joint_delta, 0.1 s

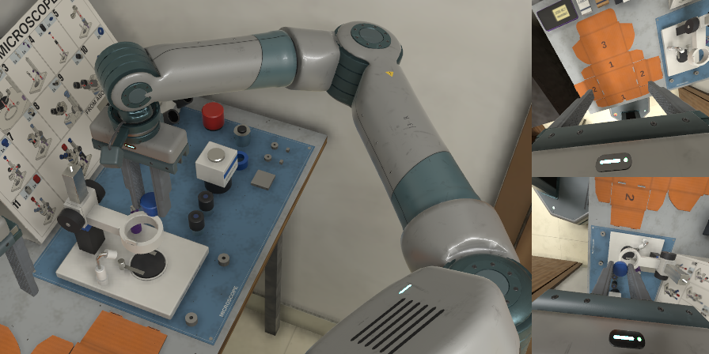R joints 86 48 -75 106 91 -103 -43, 588 -277 1010, -1 0 -100, 98 18 -1, 32. L joints 97 18 -78 94 -82 104 -102, 589 32 1092, 0 0 -100, 0 -100 0, 128. Torso joints 695. Base. Camera 31 258 1969, 35 -54 -77, -84 -55 0

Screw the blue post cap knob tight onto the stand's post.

R570441461373518496439468 L499500500501500499500500 T501
